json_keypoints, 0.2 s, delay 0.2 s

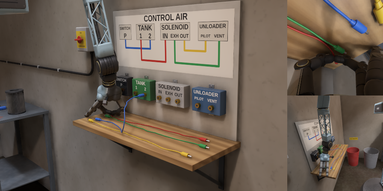R 731 4 8, 33 21 -92, -33 94 9, 0, tips 0 -14 156, 30 115 166, 0 5 157, -30 97 175. Camera -527 -886 433, 85 48 -21, 48 -88 -3
{"arm": {"points": [691.8, -21.3, 118.5, 734.7, -5.9, 7.0, 728.2, 12.9, 8.9], "thumb": [0.0, -14.1, 156.4], "index": [30.3, 114.6, 165.6], "middle": [0.0, 5.5, 156.5], "ring": [-30.3, 97.2, 175.2]}}

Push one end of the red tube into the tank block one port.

{"arm": {"points": [691.3, -21.0, 138.6, 735.0, -6.8, 27.2, 728.4, 12.0, 28.9], "thumb": [0.0, -9.2, 154.9], "index": [30.3, 108.4, 170.1], "middle": [0.0, 0.4, 154.5], "ring": [-30.3, 94.0, 176.0]}}
